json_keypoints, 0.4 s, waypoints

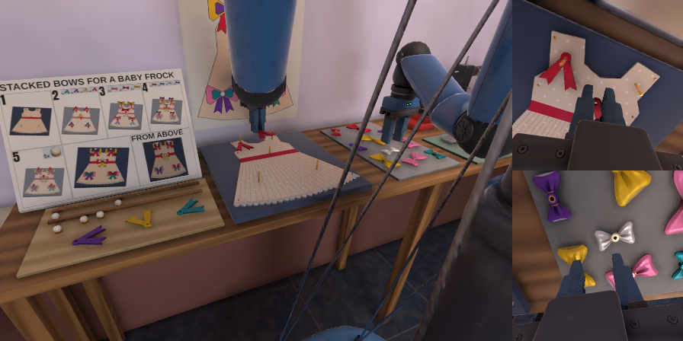R 360 -333 61, 0 0 -100, 0 -100 0, 37. L 578 9 69, -1 0 -100, 18 -98 0, 14. Base. Camera -182 334 389, 80 -33 -50, -39 -92 -1
{"right": {"points": [359.5, -332.9, 181.3, 359.9, -304.6, 61.3, 359.9, -361.3, 61.3]}, "left": {"points": [579.3, 9.2, 188.5, 580.8, -7.9, 68.6, 574.8, 25.3, 68.5]}, "base": [0.0, 0.0, 0.000]}

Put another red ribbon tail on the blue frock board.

{"right": {"points": [359.5, -333.0, 181.3, 359.8, -304.6, 61.3, 359.8, -361.2, 61.3]}, "left": {"points": [609.2, -20.3, 189.9, 607.7, -31.2, 69.9, 608.0, -11.2, 69.8]}, "base": [0.1, -0.1, 0.000]}
